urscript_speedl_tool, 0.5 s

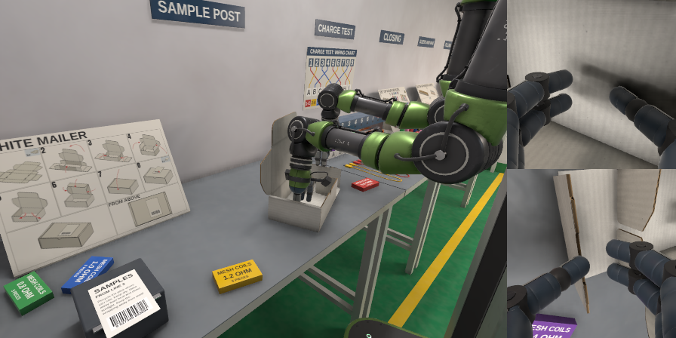R 254 343 939, -19 91 -37, -42 -42 -81, 14, tips 0 -10 141, 12 21 146, -12 21 147. L 153 404 741, 19 91 37, -42 42 -81, 31, tips 0 24 145, 12 -24 146, -12 -24 146. Base. Camera 432, 0 37 93, 100 0 0

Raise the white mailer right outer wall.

speedl(in_tool([0.001, 0.024, 0.011, 0.07, 0.00, 0.00]), a=5) # right
rq_move(201) # right
set_thumb([0.000, -0.022, 0.009]) # right
set_index([0.000, 0.000, 0.000]) # right
set_middle([0.000, 0.000, 0.000]) # right
speedl(in_tool([0.000, 0.000, 0.000, 0.00, 0.00, 0.00]), a=5) # left
rq_move(133) # left
set_thumb([0.000, 0.000, 0.000]) # left
set_index([0.000, 0.000, 0.000]) # left
set_middle([0.000, 0.000, 0.000]) # left
set_base([0.000, 0.000, 0.000])
